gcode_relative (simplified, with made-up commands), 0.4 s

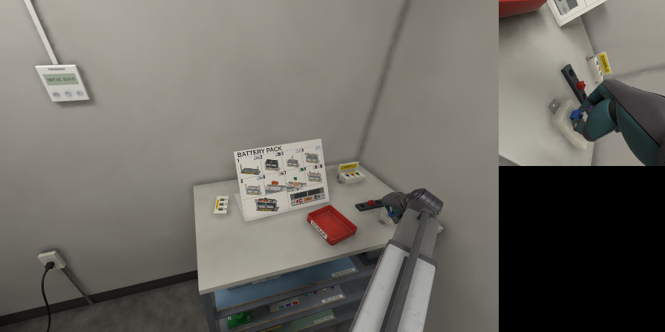R 513 -575 49, 5 -45 -89, 100 3 4, 0, tips 15 35 122, 16 64 122, 7 32 70, -8 29 64, -17 31 57. Base. Camera 40 148 679, 82 -20 -53, -23 -97 0

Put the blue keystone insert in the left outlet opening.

G91 G1 X0.0 Y-0.8 Z-2.8 A0.0 B0.0 C0.0 S0.5
